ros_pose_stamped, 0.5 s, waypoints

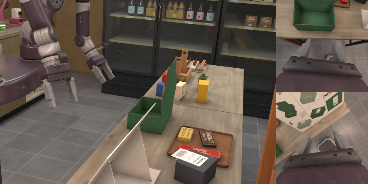R 332 -183 1095, 35 -23 -91, -54 -84 1, 76. L 338 364 1019, 62 -16 -76, -26 -96 -1, 70. Base. Camera 739 -1192 1510, -15 93 -32, 98 18 6
right_pose: {position: {x: 0.3324, y: -0.1833, z: 1.0950}, orientation: {x: 0.938, y: -0.271, z: 0.207, w: 0.063}}
right_gripper: {position: 0.0760}
left_pose: {position: {x: 0.3377, y: 0.3644, z: 1.0195}, orientation: {x: 0.931, y: -0.126, z: 0.340, w: 0.042}}
left_gripper: {position: 0.0702}
base: {forward: 0.0000, left: 0.0000, turn_left: 0.000}

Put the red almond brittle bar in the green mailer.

right_pose: {position: {x: 0.3349, y: -0.1827, z: 1.0942}, orientation: {x: 0.938, y: -0.271, z: 0.206, w: 0.064}}
left_pose: {position: {x: 0.3399, y: 0.3650, z: 1.0185}, orientation: {x: 0.931, y: -0.126, z: 0.340, w: 0.043}}
base: {forward: 0.0839, left: 0.0410, turn_left: 0.082}
